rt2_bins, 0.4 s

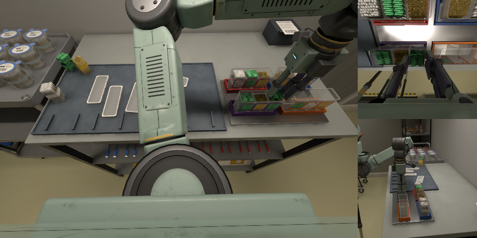R 502 -314 108, 0 0 -100, 0 -100 0, 38. Base. Head -1 60. Camera 223 -1 433, 50 -1 -87, -2 -100 0

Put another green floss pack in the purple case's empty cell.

0 128 128 127 128 128 128 151 128 128 128 128 128
